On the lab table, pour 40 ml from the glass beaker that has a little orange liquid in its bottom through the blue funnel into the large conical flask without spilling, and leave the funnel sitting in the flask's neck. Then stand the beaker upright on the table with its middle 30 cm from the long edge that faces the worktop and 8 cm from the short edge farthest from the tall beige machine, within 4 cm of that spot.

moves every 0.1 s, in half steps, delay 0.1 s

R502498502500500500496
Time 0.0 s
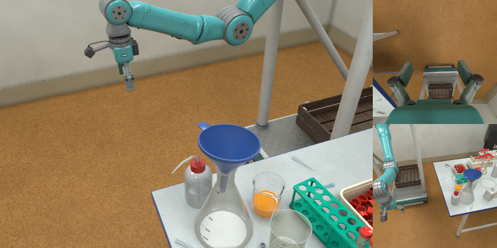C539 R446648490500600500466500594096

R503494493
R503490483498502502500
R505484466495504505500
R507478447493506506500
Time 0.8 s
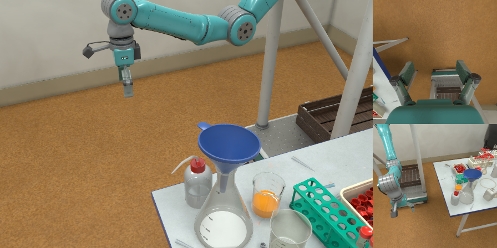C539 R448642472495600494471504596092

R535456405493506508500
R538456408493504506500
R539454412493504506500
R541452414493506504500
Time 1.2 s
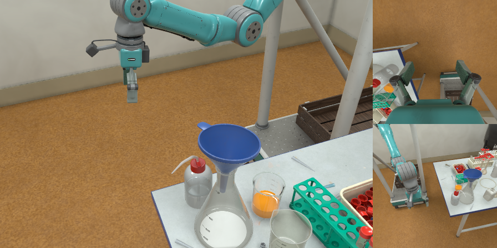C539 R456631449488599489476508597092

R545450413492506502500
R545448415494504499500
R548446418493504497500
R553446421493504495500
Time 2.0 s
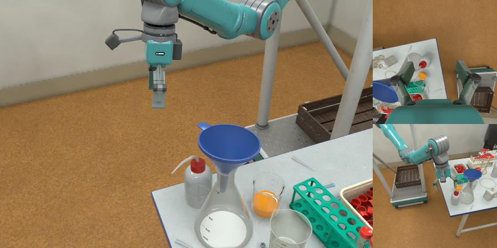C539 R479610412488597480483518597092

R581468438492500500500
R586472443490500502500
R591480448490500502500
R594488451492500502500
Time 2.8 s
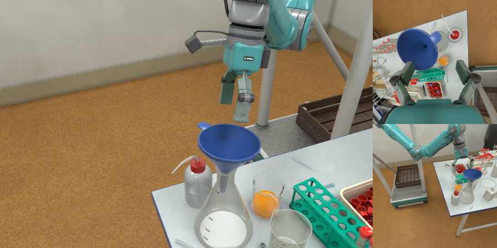C539 R519605388485594470484527595092

R581546485506510501500
R568562492513514501500
R549574500518518500500
R531582510522520499500
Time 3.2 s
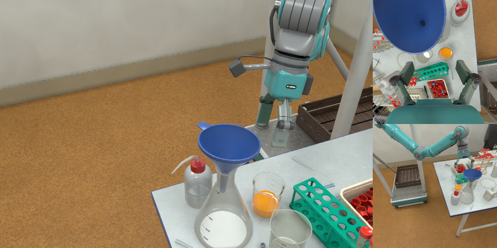C539 R534615384481595477491522597092

R515578515522520499500
R505566515520516500500
R501548514516512501500
R501530512511508502500
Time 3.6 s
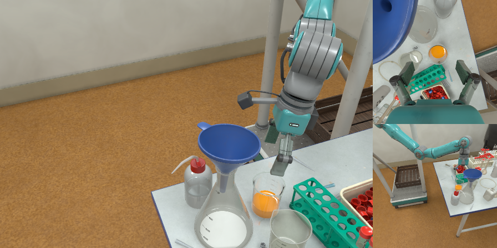C539 R538632386480598496505505600092

R500512508504504501500
R501502504
hold
hold
hold
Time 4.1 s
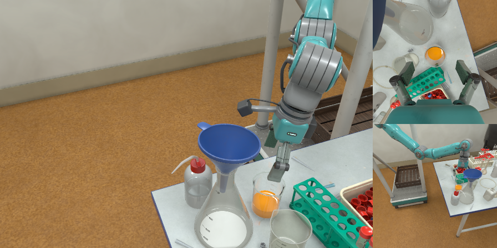C539 R538637388479598502509500600092

hold
hold
R501494504
hold
R501494504
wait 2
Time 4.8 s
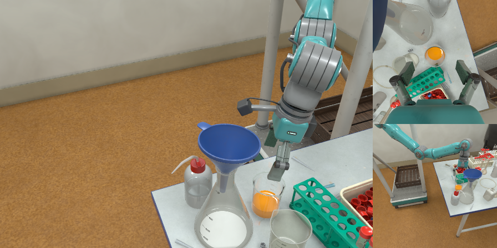C539 R538637388479598502509500600092

R500506502
R500516502502500500500
R500530502
R500542500
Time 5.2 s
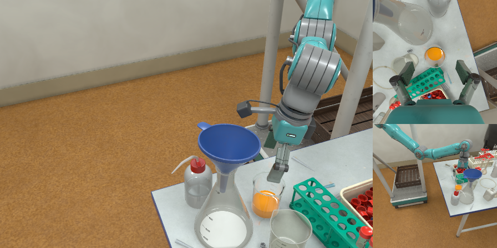C539 R538638388479598502509500600092

R500552502
R500556502
R500552502
R500544502
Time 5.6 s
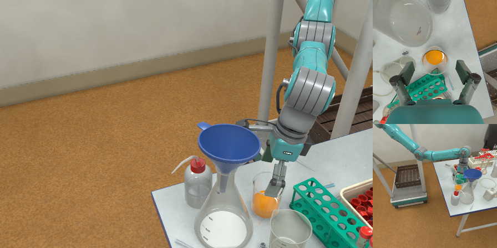C539 R538650388479598503509499600092

R502534502
R502524502
R500514502
R500508502
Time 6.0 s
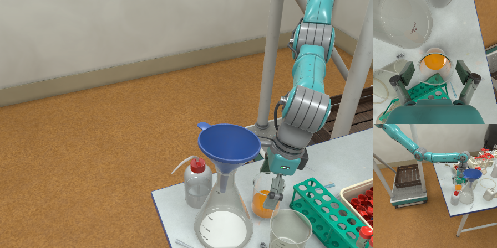C539 R538659387479598503509499600092

hold
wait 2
R501496504500500500469
hold
hold
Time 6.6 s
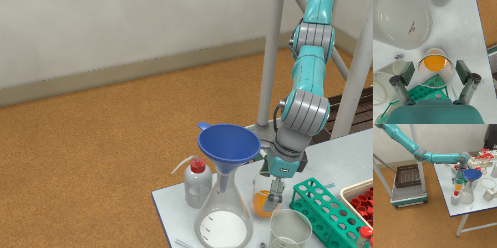C539 R538661388479598503509499600092

hold
hold
hold
hold
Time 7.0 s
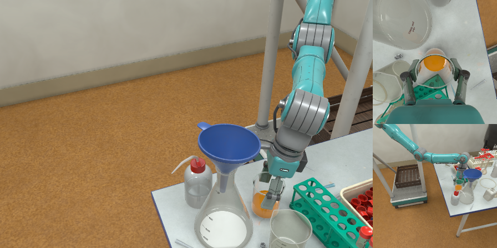C539 R538660388479598503509499600067

hold
R500494502
R500490502500500500493
R500476502500500500504
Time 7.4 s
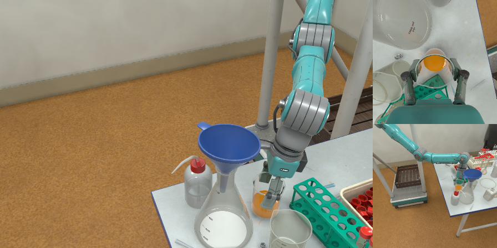C539 R538660388479598503509499600067

R502460502
R502442500
R502426500
R505414495
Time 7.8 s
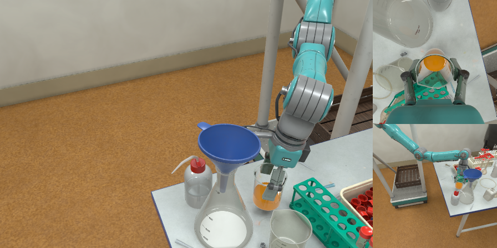C539 R538651387479598503509499600067

R509406486501498504500
R515404474503494505500
R519404465504492507500
R522404459504492509500
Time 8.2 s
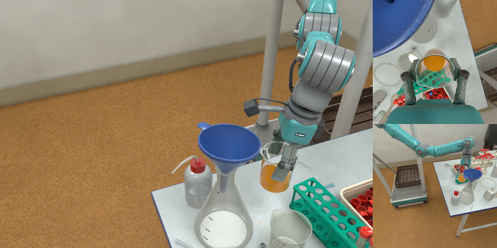C539 R540631383477597503506498600067

R523402456503490512500
R516400460501488514500
R509400463501488516500
R497402466500486520500
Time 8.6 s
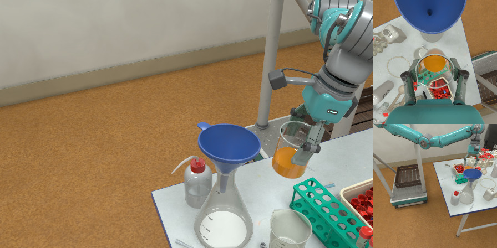C539 R544610373467594504498496600067

R486408472499484525500
R475418479500482529500
R464430483498480531500
R454446487498480531500
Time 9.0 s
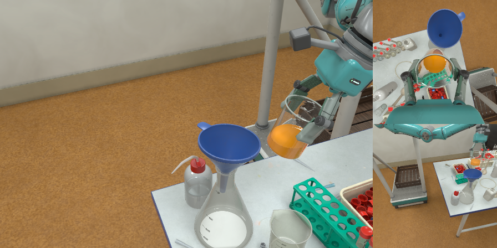C539 R539591366449586499487494599067

R451458492498478531500
R453470498498478531500
R455482501498478529500
R458488503500476529500
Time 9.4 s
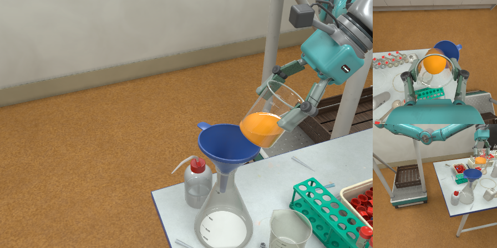C539 R529584364432572488472490595067

R462494506502474528500
R469498507503474526500
R471500508505474525500
R471500508507474525500
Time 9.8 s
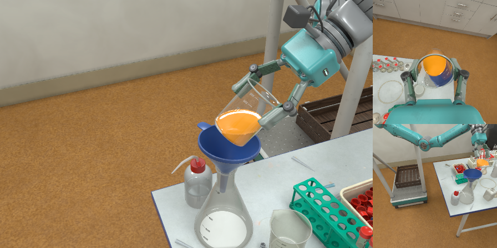C539 R520583365423558474456481588067

R469502509509474523500
R467502509512474520500
R465500508514474519500
R463502508518476519500
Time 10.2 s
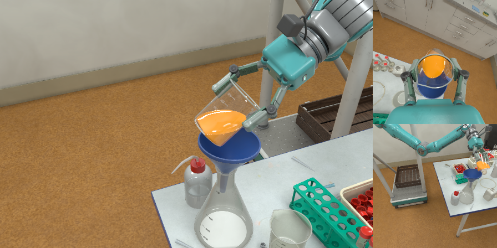C539 R513585366421548463444465575067

R461504510522476518500
R465510509524478517500
R467514509524480515500
R475516507523482513500
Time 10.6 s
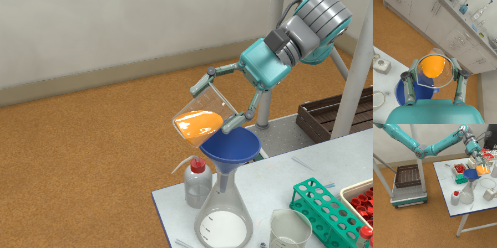C539 R504587368422545457438446556067

R479516507521484510500
R489512504516488507500
R495508505511492506500
R499502504
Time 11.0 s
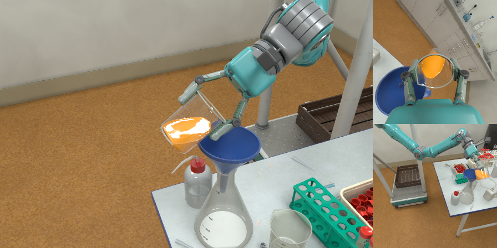C539 R500591368423546455437434541067

R499498504
R501496504500500500500
hold
hold
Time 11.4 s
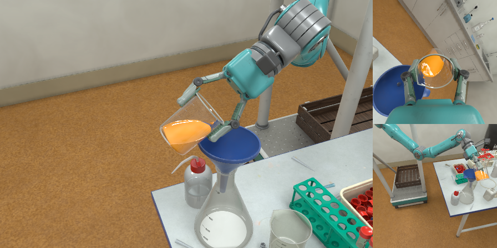C539 R500592368424546455437433539067

hold
R503496503499500504500
R505498503497500507500
R507504505496500511500
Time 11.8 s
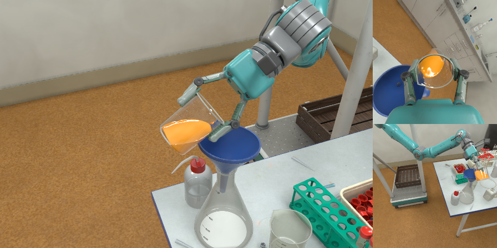C539 R500592368423545455438432539067

R509506506495500513500
R509504506495500513500
R509500504495500513500
R507500505495500513500
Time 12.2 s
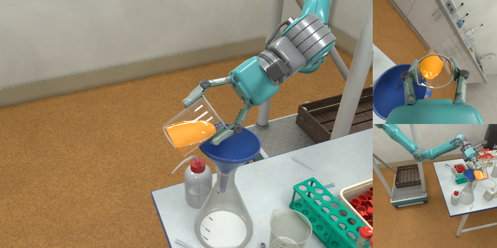C539 R501594369420537453443429541067

R505496505496500511500
R505496505498500509500
R505496503496500509500
R505496503496500509500
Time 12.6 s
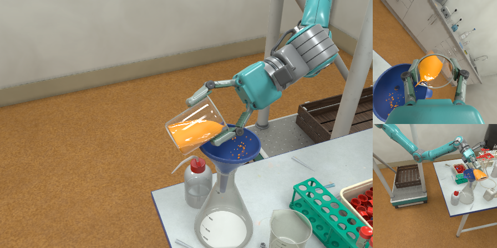C539 R503594369417528452450425543067

R503496503496500509500
R503496503496500509500
R505496503498500509500
R505496505498500509500
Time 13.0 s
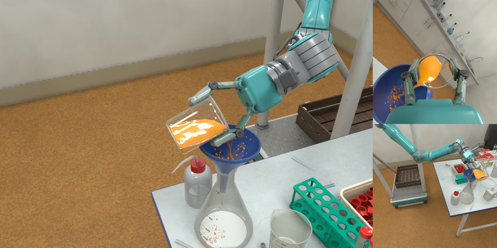C539 R503594369415521452455423545067

R505496503496500509500
R503494503496500509500
R505496503496500509500
R505496505498500509500
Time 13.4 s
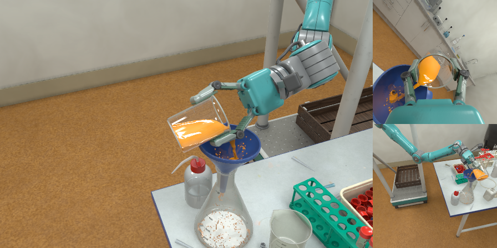C539 R504594370414515451459422547067

R505496503498500509500
R503494503497500507500
R503496503497500507500
hold
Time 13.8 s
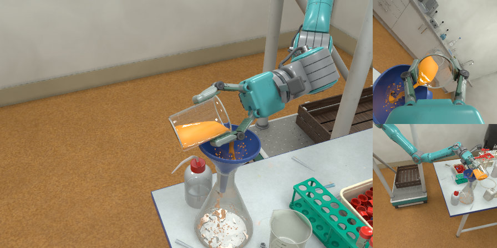C539 R504594370413510451464420548067

hold
hold
hold
hold
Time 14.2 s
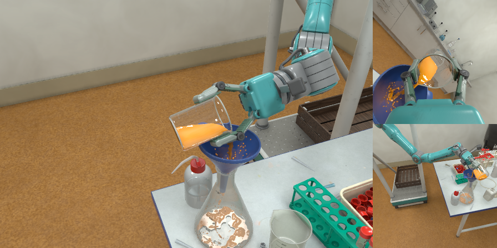C539 R504594370413508451465420549067

R501496504500500498500
R498496502501500494500
R496494501504500489500
R494494501508500480500
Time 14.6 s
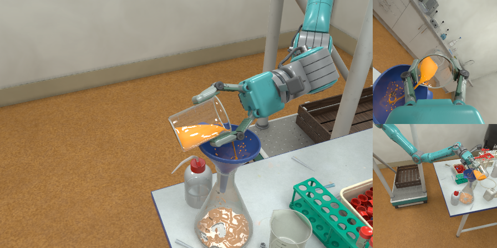C539 R504594370413511451463421548067

R492496502511500473500
R492494500510500471500
R491490498510500469500
R489486498512500469500
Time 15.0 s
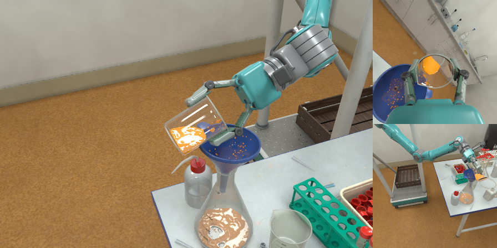C539 R502594369418532453447427543067

R490484500512500471500
R494484499509500474500
R496484501506500480500
R498488502504500489500
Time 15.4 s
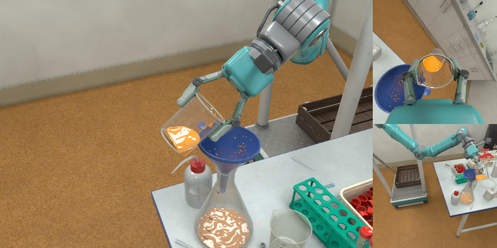C539 R500592368426551456434435538067

R501492504501500496500
R501496504502500498500
hold
R502496502
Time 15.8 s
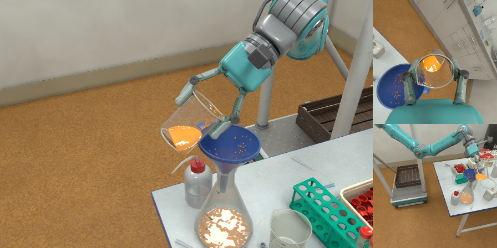C539 R499591368429556457430439536067

hold
hold
hold
hold
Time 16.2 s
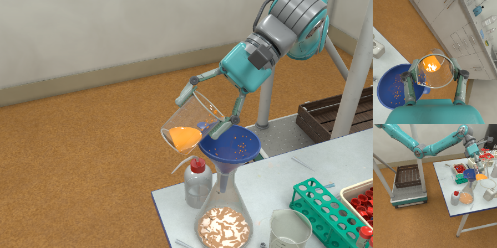C539 R500591368429556457430439536067

R509488504497500503500
R521482504495500507500
R538478506494500509500
R556478513492500510500
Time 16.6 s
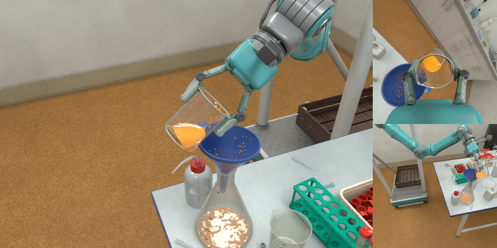C539 R503589368427553456432437537067

R576478519491500508500
R589484526493502506500
R593494535497502497500
R593508542502500489500
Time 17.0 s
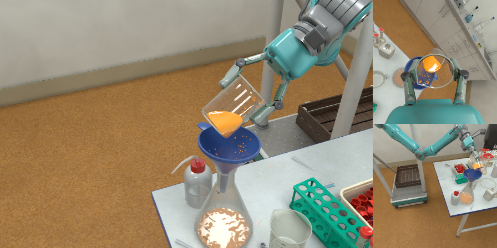C539 R520586373425547453434437541067

R586522549506500482500
R577534555509502476500
R566548560512502471500
R554562560516500470500
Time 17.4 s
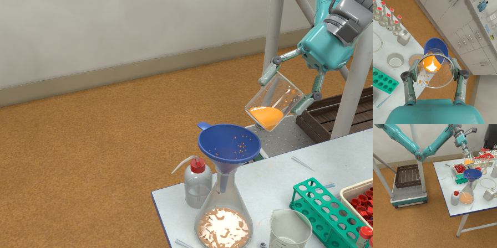C539 R538592384433560456426445538067

R541576557518500470500
R529584551518500470500
R520590545516500468500
R513596540516498468500
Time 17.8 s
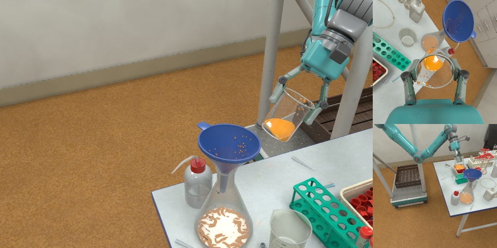C539 R546610395449578464415459532067

R508598535516498470500
R503596532514498470500
R500590529510498471500
R497582525509500474500
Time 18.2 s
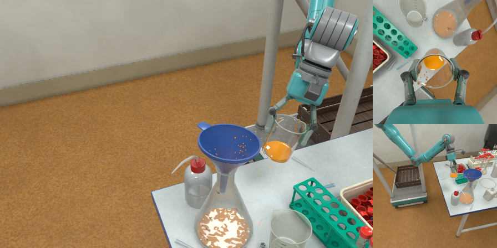C539 R548632402469591473407477527067

R499576523509500476500
R498566521506500478500
R498558519504502483500
R499550516503502485500
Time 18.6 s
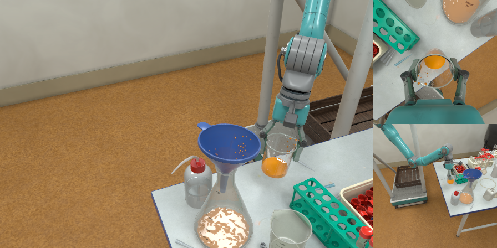C539 R547649406486596478404492527067

R501542512502500489500
R500534508503500493500
R501522506
R501514504
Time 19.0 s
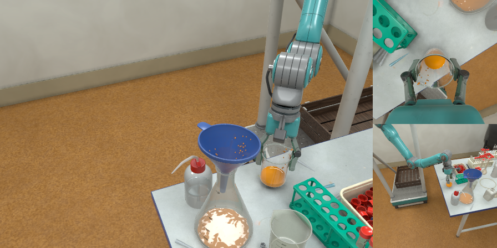C539 R547659408493598480404499527067

R500508502
hold
hold
R500500502500500500525
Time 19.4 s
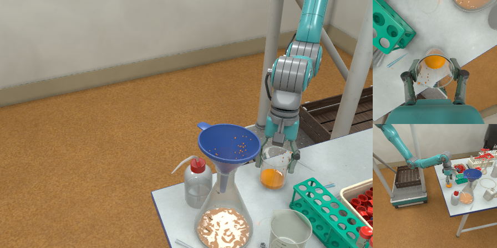C539 R547660408493598480404499527067

hold
hold
hold
hold
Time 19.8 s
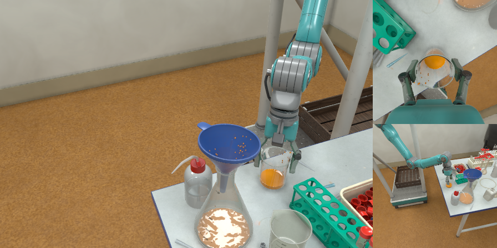C539 R547661408493598480404499527080

R502496502
R502494502
R502488502
R500480502
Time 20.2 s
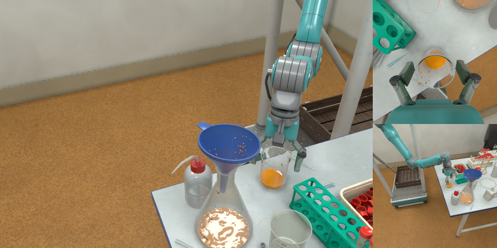C539 R547661408493598480404499527092

R500470502
R500460502498500500500
R500450502
R500442502494500501500
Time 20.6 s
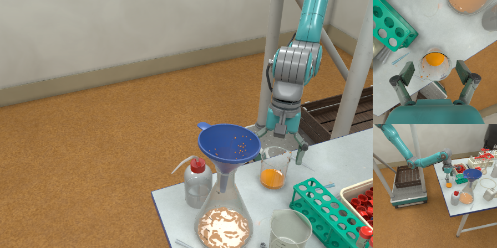C539 R547653408493598479404499527092

R502434502491500504500
R500432500489500504500
R500436500489500504500
R500448500489500504500
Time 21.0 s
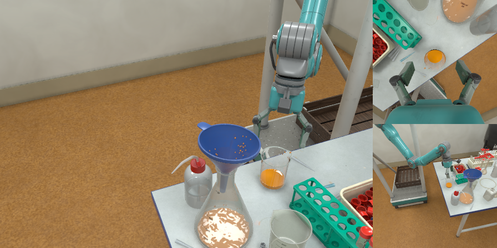C539 R547640408490596472404498527092

R502464502493500504500
R500478502496500501500
R500490502498500500500
hold
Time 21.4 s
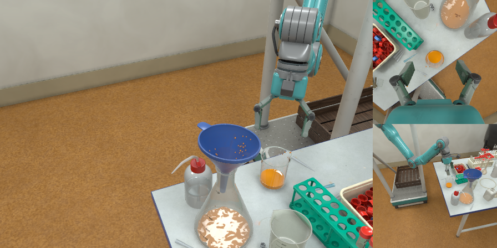C539 R547633408489594468404498527092

hold
hold
hold
hold
